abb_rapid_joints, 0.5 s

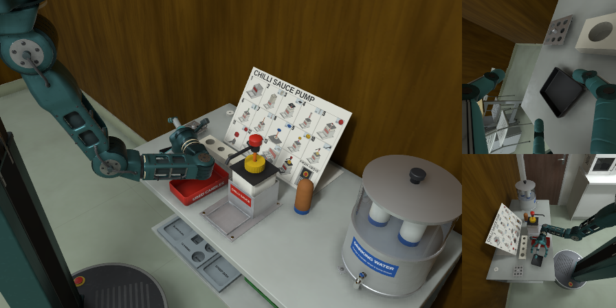R joints -3 11 67 96 -102 80, 375 247 97, -20 83 -53, 11 -51 -85, 121, tips 0 -69 152, 59 34 152, -60 35 152. Torso joints 701. Base. Camera 310 -855 907, 18 76 -62, 97 -23 1
MoveAbsJ [-3.2,11.4,66.5,96.1,-101.5,79.7], vmax, fine, tool0;
g_MoveTo 121.4;
Set_thumb [0.0,-69.3,152.3];
Set_index [59.5,34.3,152.5];
Set_middle [-59.8,34.5,152.2];
Set_torso [701.1];
Set_base [0.0,0.0,0.0];

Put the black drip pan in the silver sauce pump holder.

MoveAbsJ [-4.3,12.1,64.5,95.6,-101.6,78.4], vmax, fine, tool0;
g_MoveTo 121.8;
Set_thumb [0.0,-69.5,152.3];
Set_index [59.7,34.8,152.4];
Set_middle [-60.4,34.2,152.2];
Set_base [-0.1,0.0,0.0];
